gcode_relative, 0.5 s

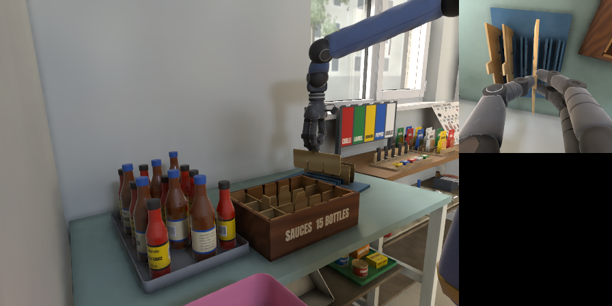R 794 -186 174, 1 0 -100, -27 96 0, 0, tips 0 -11 176, 15 10 178, -15 10 177. Base. Camera -34 571 387, 89 -41 -21, -42 -90 -4

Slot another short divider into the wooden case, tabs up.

G91 G1 X-36.7 Y52.3 Z53.7 A0.5 B0.3 C-1.7 S0.0
